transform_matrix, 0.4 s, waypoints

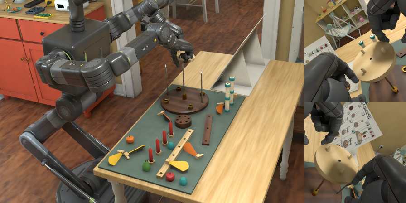R 479 95 250, -3 15 -99, 48 87 12, 13, tips 15 27 125, 15 66 126, 6 43 74, -10 40 66, -22 39 60. L 401 202 251, 11 -6 -99, -98 -18 -10, 13, tips 15 -27 124, 15 -67 126, 6 -44 74, -10 -40 66, -21 -39 60. Base. Camera 1084 -1247 955, -42 74 -52, 89 45 -8
right matrix: -0.876 0.482 -0.028 0.479 0.472 0.868 0.152 0.095 0.097 0.120 -0.988 0.250; gripper: 0.013; thumb: 0.015 0.027 0.125; index: 0.015 0.066 0.126; middle: 0.006 0.043 0.074; ring: -0.010 0.040 0.066; little: -0.022 0.039 0.060
left matrix: 0.170 -0.979 0.112 0.401 -0.983 -0.177 -0.056 0.202 0.074 -0.100 -0.992 0.251; gripper: 0.013; thumb: 0.015 -0.027 0.124; index: 0.015 -0.067 0.126; middle: 0.006 -0.044 0.074; ring: -0.010 -0.040 0.066; little: -0.021 -0.039 0.060
base: 0.000 0.000 0.000

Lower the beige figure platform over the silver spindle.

right matrix: -0.881 0.471 -0.031 0.470 0.462 0.874 0.150 0.087 0.097 0.118 -0.988 0.260; gripper: 0.014; thumb: 0.015 0.027 0.124; index: 0.015 0.071 0.127; middle: 0.006 0.044 0.075; ring: -0.010 0.041 0.066; little: -0.021 0.038 0.059
left matrix: 0.160 -0.981 0.112 0.397 -0.984 -0.167 -0.058 0.190 0.076 -0.101 -0.992 0.261; gripper: 0.016; index: 0.016 -0.071 0.127; middle: 0.007 -0.043 0.074; little: -0.021 -0.039 0.059
